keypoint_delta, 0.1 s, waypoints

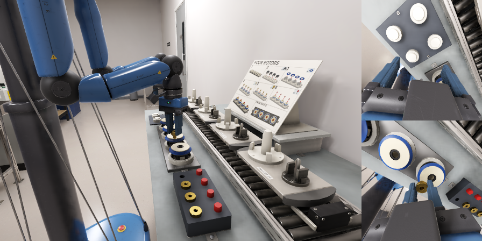R -30 251 651, 0 100 -1, 83 -1 -55, 26. L -110 232 1114, 0 100 0, 84 0 -55, 94. Base. Camera 322, -1 31 95, 100 3 0

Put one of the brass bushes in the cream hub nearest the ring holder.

R493500552509500496490501509 L500500501500500498500501498 B501500500
